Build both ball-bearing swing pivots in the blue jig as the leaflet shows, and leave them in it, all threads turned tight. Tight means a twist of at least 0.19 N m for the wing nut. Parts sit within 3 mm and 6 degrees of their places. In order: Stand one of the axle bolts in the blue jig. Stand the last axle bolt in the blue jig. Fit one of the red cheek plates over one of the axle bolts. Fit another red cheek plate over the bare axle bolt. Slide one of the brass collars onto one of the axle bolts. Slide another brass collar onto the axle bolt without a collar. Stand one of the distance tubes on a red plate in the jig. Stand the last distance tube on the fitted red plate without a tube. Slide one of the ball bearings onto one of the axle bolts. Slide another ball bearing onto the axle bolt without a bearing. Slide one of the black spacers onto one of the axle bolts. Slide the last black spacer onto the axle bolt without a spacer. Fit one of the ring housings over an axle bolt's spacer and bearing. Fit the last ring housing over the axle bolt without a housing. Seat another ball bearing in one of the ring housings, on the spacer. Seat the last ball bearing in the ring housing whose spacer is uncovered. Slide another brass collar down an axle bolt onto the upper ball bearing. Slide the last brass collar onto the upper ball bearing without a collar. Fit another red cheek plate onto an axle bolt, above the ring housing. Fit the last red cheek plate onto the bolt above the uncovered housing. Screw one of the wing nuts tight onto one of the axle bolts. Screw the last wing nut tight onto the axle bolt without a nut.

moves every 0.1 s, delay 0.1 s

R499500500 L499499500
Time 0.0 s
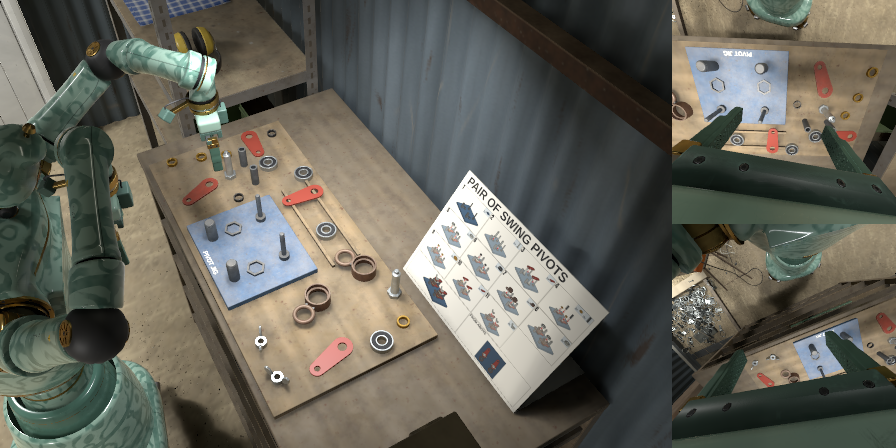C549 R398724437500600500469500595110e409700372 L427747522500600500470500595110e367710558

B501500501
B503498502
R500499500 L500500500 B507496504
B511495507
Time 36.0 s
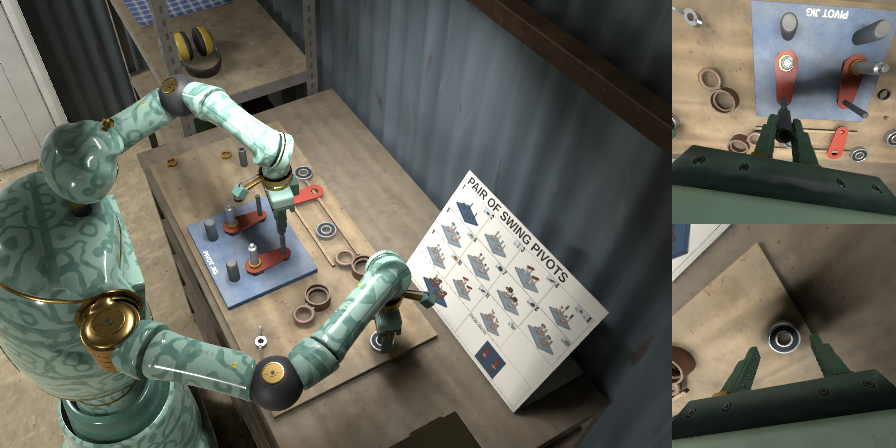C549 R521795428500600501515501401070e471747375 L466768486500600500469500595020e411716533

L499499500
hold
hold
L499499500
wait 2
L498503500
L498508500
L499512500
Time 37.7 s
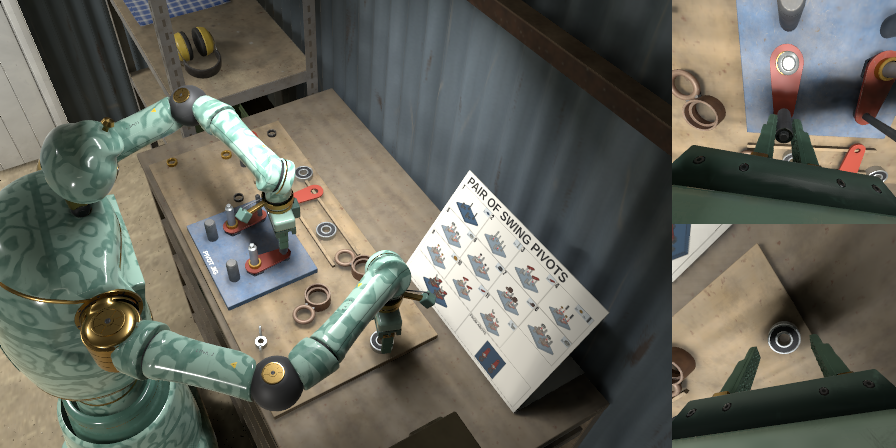C549 R521795428500600501515501401070e471747375 L466787486500600500469500595020e414726536

hold
hold
L498500499500500500513
hold
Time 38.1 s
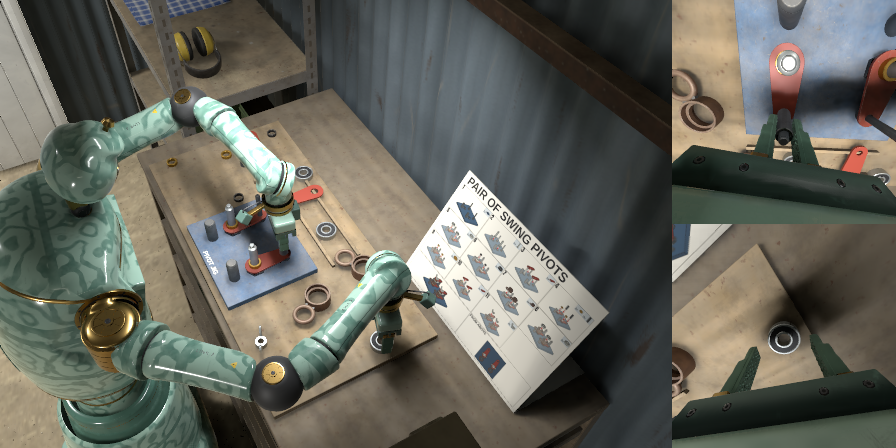C549 R521795428500600501515501401070e471747375 L466788486500600500469500595020e415727536

L499499500
hold
hold
hold
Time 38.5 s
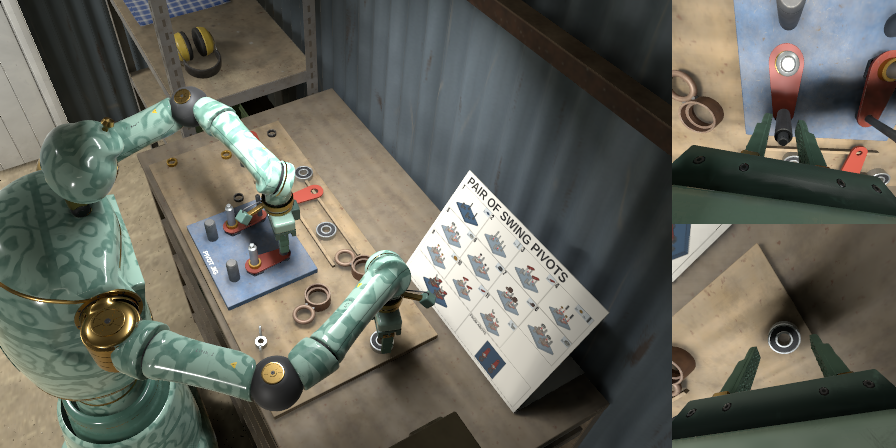C549 R521795428500600501515501401070e471747375 L466788486500600501469499595033e414727536

L499497499
L499491499
L499483501
L498470505
L495461511
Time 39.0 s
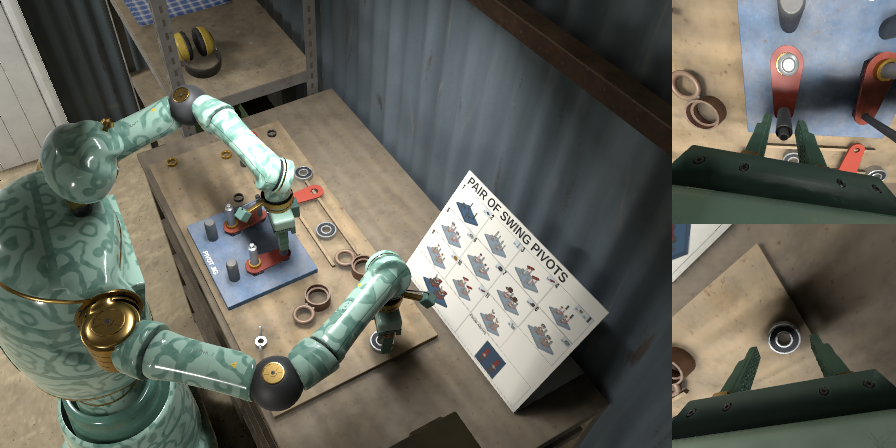C549 R521795428500600501515501401070e471747375 L466785486500600500469500595033e414724536

L489466527
L483478542500500500506
L480491553
L478499557
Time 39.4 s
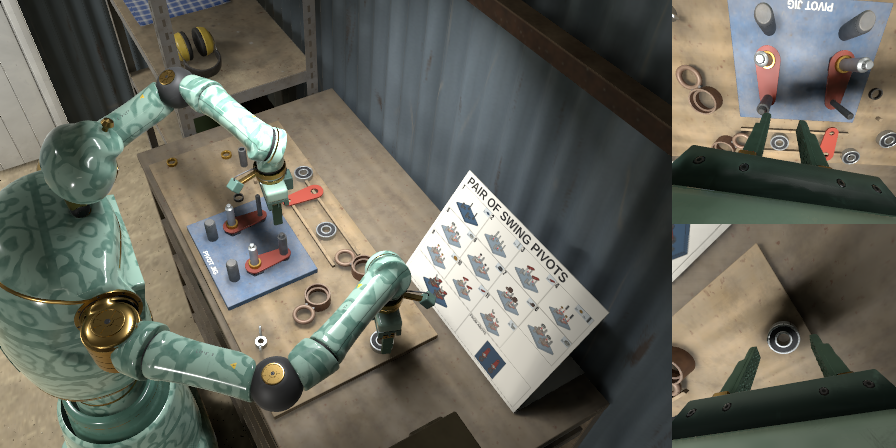C549 R521795428500600501515501401070e471747375 L461771497501600500469500595039e407717544

L478504558
L478507558
L477508558
L477508558
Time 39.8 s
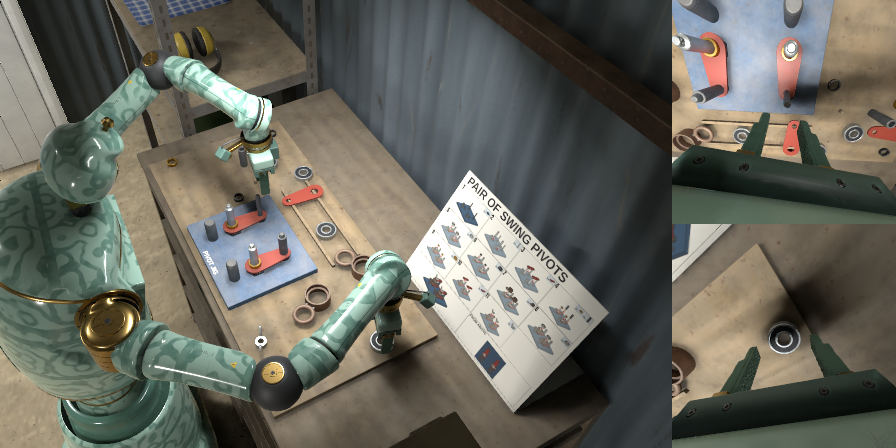C549 R521795428500600501515501401070e471747375 L452772521501600500468500595039e393719563

L477508558
L477508559
L478508558
L478509557
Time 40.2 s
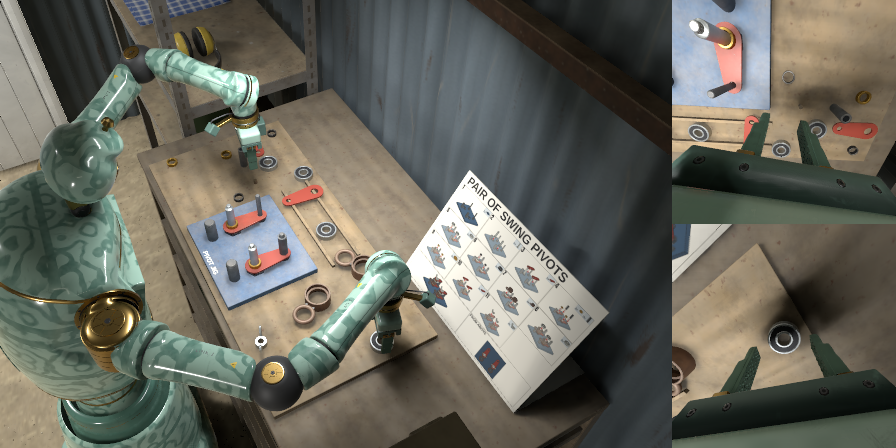C549 R521795428500600501515501401070e471747375 L443775546501600500468501595039e377725576

L480515552
L483521544
L489522528
L495518512
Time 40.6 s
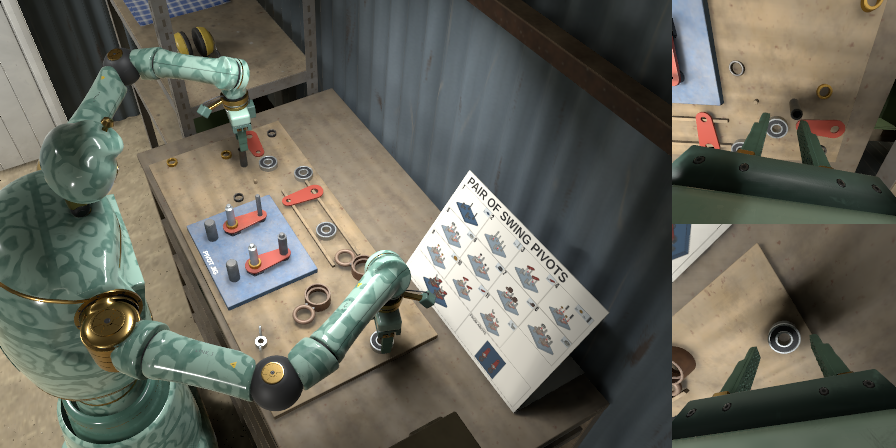C549 R521795428500600501515501401070e471747375 L434781568500600499469501595039e364732583

L498510503
hold
hold
hold
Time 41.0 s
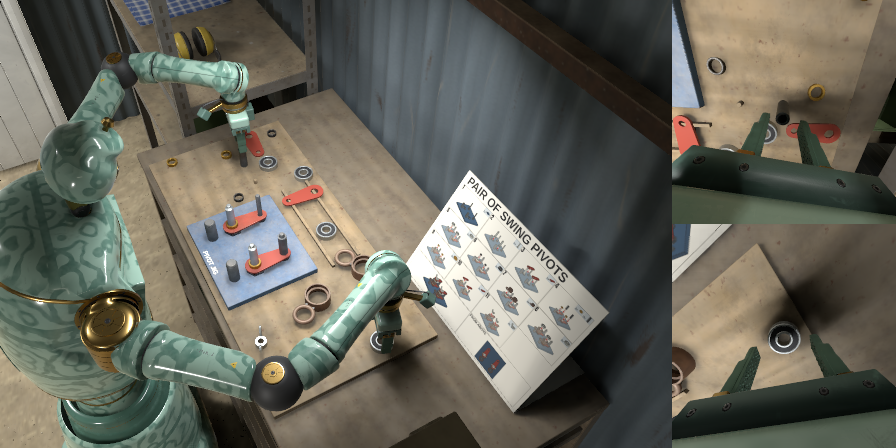C549 R521795428500600501515501401070e471747375 L433787571500600500469500595039e362735584

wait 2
L500500499
hold
L500499499
hold
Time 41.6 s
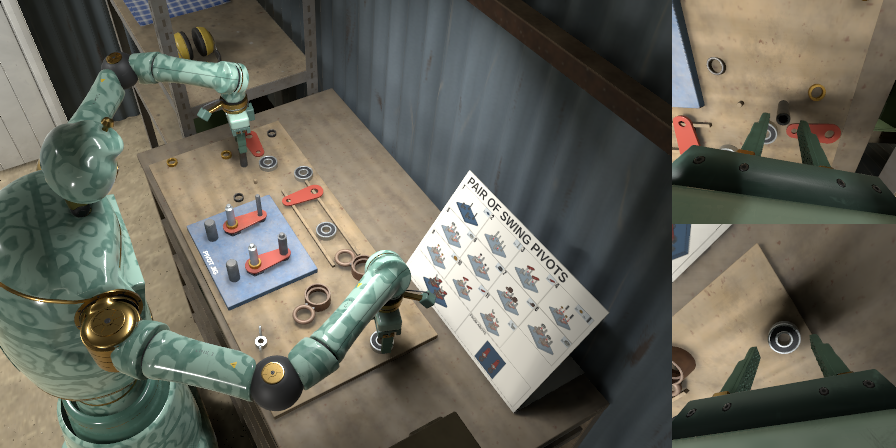C549 R521795428500600501515501401070e471747375 L433787571500600500469500595039e362735584

hold
L500505500
L500510500
L499517499
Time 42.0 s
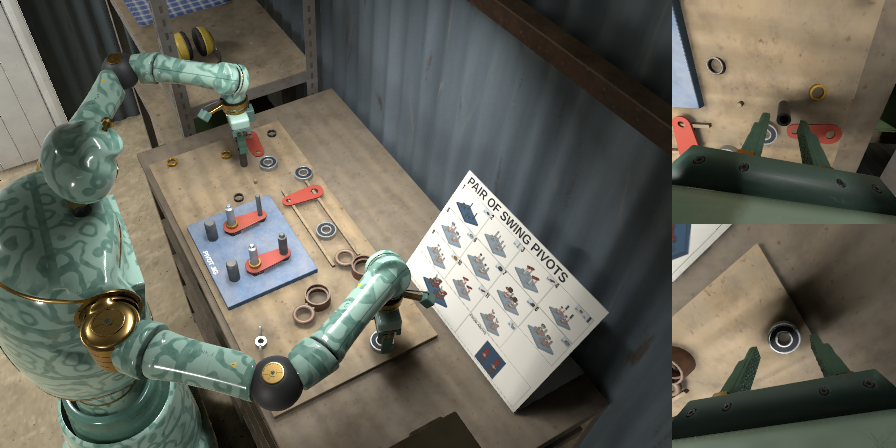C549 R521795428500600501515501401070e471747375 L433788571500600500468500595039e362735584

L499520499
L499517500
L500511500
L500505499
